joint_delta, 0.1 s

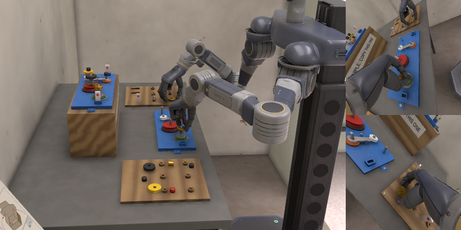R joints 75 42 -63 118 51 -91 -3, 431 -272 16, 0 0 -100, 94 33 0, 41, tips 15 19 124, 23 75 125, 6 75 125, -10 40 67, -22 39 60. L joints 55 85 -88 113 90 -56 -3, 414 88 47, -2 -2 -100, -48 87 -1, 6, tips 11 -33 123, 21 -45 119, 7 -63 126, -10 -43 56, -22 -41 51. Torso joints 487. Base. Camera 588 1461 693, -9 -91 -40, -100 9 2

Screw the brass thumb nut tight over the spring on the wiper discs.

R499501500498499501500500t500501500i500500500m500499500r500500499l500500500 L497502501491500498495494t500501500i501500500m501500500r500500500l501500501 B500500500
